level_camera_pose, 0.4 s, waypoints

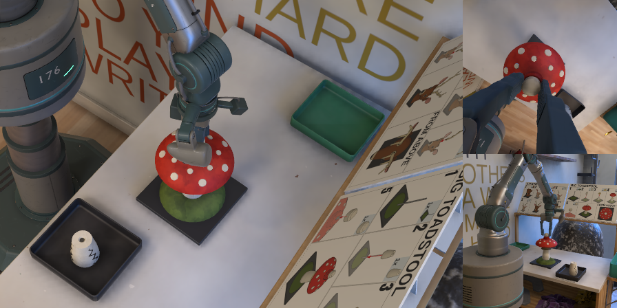R 25 1106 718, 0 100 0, -21 0 -98, 30. Camera 1317, 7 84 54, 100 -8 0
R506777429500600500479500402030

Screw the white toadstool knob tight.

R505777430500600500455501411020
